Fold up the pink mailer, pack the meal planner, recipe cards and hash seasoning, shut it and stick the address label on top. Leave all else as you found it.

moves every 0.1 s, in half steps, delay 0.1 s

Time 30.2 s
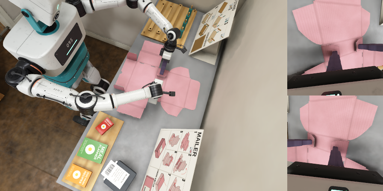C567 R533737353511593535472536411000e453667309 L544737385489593465472463411000e497660460

R495470484486500505500 L505470516514500495500
R490448463491500501500 L512448536508500497500
R483442446491500501500 L517442554508500497500e491464521
R478458432492500503500 L522458568508500497500e492470523
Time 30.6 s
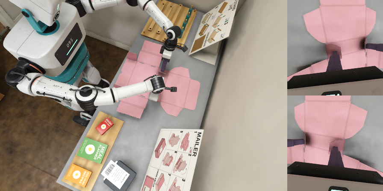C567 R531730348508597524471525408000e454662313 L545730391492597475471474408000e497655458

R474472430492502503540 L519478573509500499500
R459458458492504503540 L490494554
R446440495492510503540 L460502530500500500500
R446454515496522501540 L446506517
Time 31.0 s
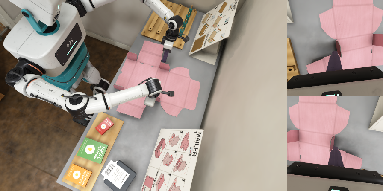C567 R524721337507598518468519407001e449654301 L546726404494598480470479407000e494650465

R453480520500532500540e468460464 L444508509497500502540
R458496521502534499540 L449510488495500504540
R459498522502536499540 L454512471494500502540
R458496521503536498524 L460512460494502502540
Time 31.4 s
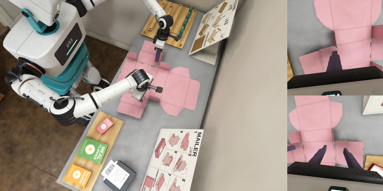C567 R514716341512598514447519417083e442645293 L534728404493597477471476407000e491649475

R459496518503536498500 L466512453495500504540
R458498521504536499500 L468510449495500504525
R458498521502536499500 L468510449492500503500e507498480
R458496521502536499500 L469510448
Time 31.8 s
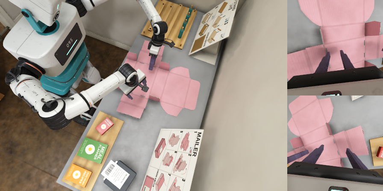C567 R504716345518598512427522435096e436639289 L526730393491596473471472409044e492650473

R458496521503536498500 L471508447494500502500
R459498518503536498500 L474510447494500502500
R459498518502536499500e485464511 L475508446496500501500
R457496519502536499500 L477508445496500501500
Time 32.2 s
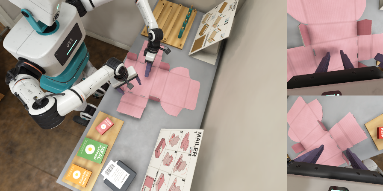C567 R495715350523597508413524458096e432633288 L520732381490595469471468410044e494650468

R458496521502536499500 L479508451
R458498521502536499500 L488504469
R458498521503536498500
R457496519503534498500 L500500500
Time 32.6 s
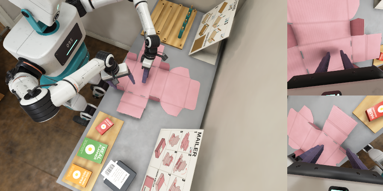C567 R486714354526596502405526484096e430625292 L516734373490594468471466410044e495651462

R459498518500534497500
R465506513500536497500
R473518510502536499500
R484536505502536499500
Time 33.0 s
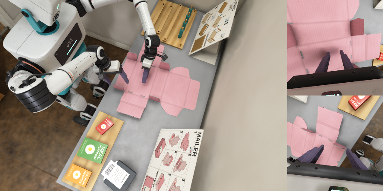C567 R477715357529596496405529510096e429619298 L516734373490594468471466410044e495651462

R494544502502534499500e522498536
R497530500502520499500e513498525
R500510500
hold
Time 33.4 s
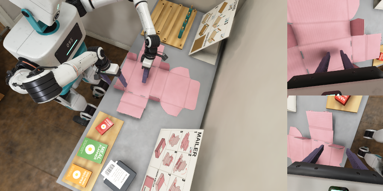C567 R476722358528595491409530529096e432618304 L516734373490594468471466410044e495651462

hold
hold
R505534496501502502500 L502522499
R509560491 L500540497
R513542491 L500542497
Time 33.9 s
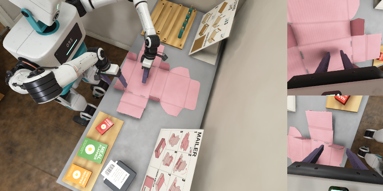C567 R476725358528596491409529529096e434620305 L516735373490594468471466410044e496652461

R515508494 L500534500
R518488494 L500536500
R518482494 Le502512499
R520478493
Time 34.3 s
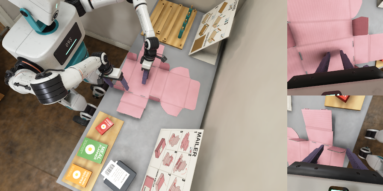C567 R479729356528596491409529529096e436623304 L516738373491594468471467410043e496653461

R524474492
R530474490
R535476490
R541478488 L499534498
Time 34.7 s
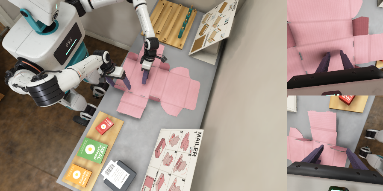C567 R482723355527596492409528529098e434622302 L517738373491595469471467410042e496653460

R545482484
R550488483e501500502
R551492485
R551500485
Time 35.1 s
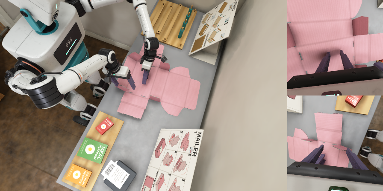C567 R489718353526596492408527530098e434622301 L517738373491595469472467410043e496652460

R548508487
R545514487
R543520488
R539524489
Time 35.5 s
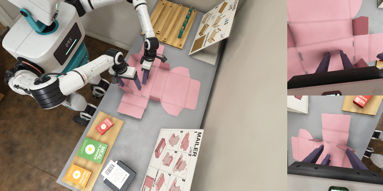C567 R497716351526596492408527530096e436625302 L517738373491595469472467410043e496652460

R530528490
R518526494
hold
hold
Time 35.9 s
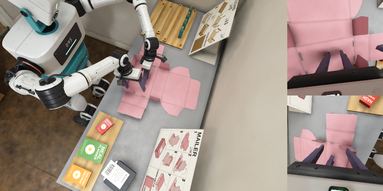C567 R503717350526596492409528530095e438627302 L517738373491595469472467410043e496652460

R512522496
R520522493498498497500
R524522492
R523520491 L501530502
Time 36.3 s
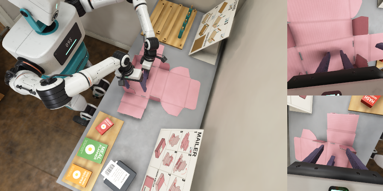C567 R504717349527596492408528529095e439628302 L517738373491595469472467410042e496652460

R516518491 L519506509505502504500
L539480516511502505500
L552464524513500501500
L541454522510500500500
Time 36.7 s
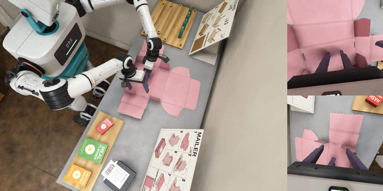C567 R507719348527596492409528529095e440629303 L521736375489596474472472408044e496652458

R497510500 L539456523512502499500
L539460523513502501500
L542464526512500499500e498482477
L544468530510500500500e498486477
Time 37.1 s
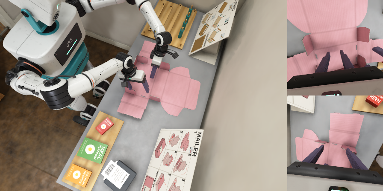C567 R508719348528596492409529529095e440629303 L530726380489598482471480406044e496649453

L545472531510500500500e500492473
L546474533510500500500
L547484537507500500500
L548494539504500499500
